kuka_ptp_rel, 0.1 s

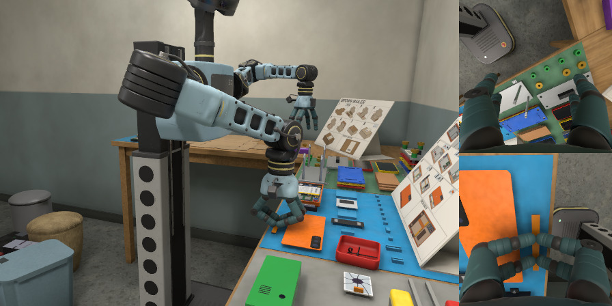R joints 102 73 -123 130 79 -71 -122, 353 -262 -1, 0 0 -100, -100 0 0, 0, tips 19 -7 109, 19 8 109, -19 8 109, -19 -7 109. L joints 33 107 -26 130 106 -87 -89, 331 369 154, 0 0 -100, 50 87 0, 112, tips 19 66 131, 19 -66 131, -19 -66 131, -19 66 131. Torso joints 627. Base. Camera 467 -937 321, -32 92 -21, 94 33 1

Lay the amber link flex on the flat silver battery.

; hold
